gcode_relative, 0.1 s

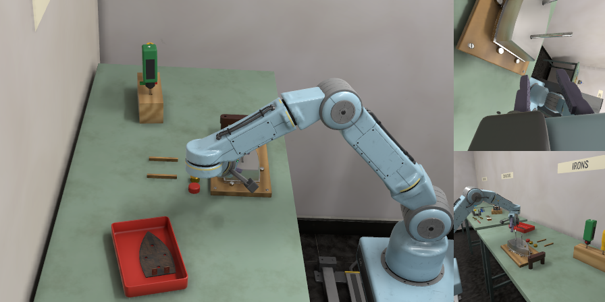R 538 -73 102, -47 -66 -59, -35 -47 81, 39. Base. Camera 665 1418 1165, -5 -83 -56, -100 2 6

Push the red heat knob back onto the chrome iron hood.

G91 G1 X10.8 Y-2.5 Z-3.8 A3.3 B-3.1 C-4.9 S37.8
